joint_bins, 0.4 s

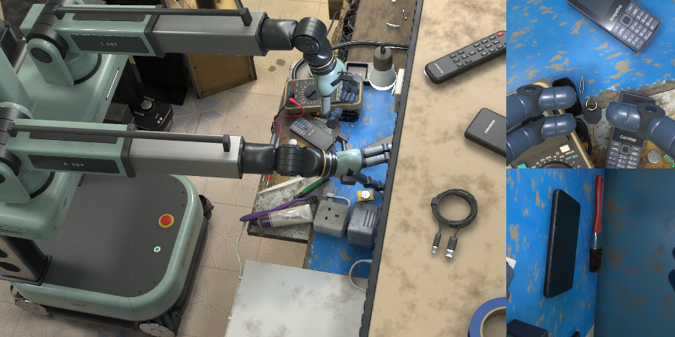R joints -6 87 216 28 -21 -31, 898 -32 88, 89 27 -37, 35 11 93, 126, tips 0 -74 146, 12 74 147, -12 74 147. L joints -5 100 235 0 -85 74, 759 115 95, 27 -2 -96, -34 -94 -8, 21, tips 0 20 130, 12 -18 131, -12 -18 131. Torso joints 464. Camera 995 -985 1614, -23 50 -84, 97 23 -13

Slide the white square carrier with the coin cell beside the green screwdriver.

128 128 127 131 128 125 255 128 127 127 128 128 128 128 128 128 128 128 128 128 128 128 44 128 128 128 128 128 128 128 128 128 128
